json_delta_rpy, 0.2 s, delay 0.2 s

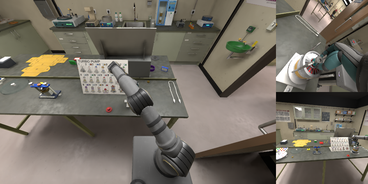R 484 190 168, -1 -5 -100, -20 -98 5, 12, tips 12 22 104, 13 55 105, 6 37 56. Base. Head 0 50. Camera 17 160 688, 64 0 -77, 0 -100 0

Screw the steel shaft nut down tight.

{"arm": {"position": {"x": 0.2, "y": 0.0, "z": -1.0}, "rotation": {"roll": 0.0, "pitch": 0.0, "yaw": 2.1}, "grip": 0.18, "thumb": {"thumb_x": -0.2, "thumb_y": -4.3, "thumb_z": 0.2}, "index": {"index_x": -0.3, "index_y": 2.9, "index_z": 0.1}, "middle": {"middle_x": 0.0, "middle_y": -0.5, "middle_z": 1.0}}}
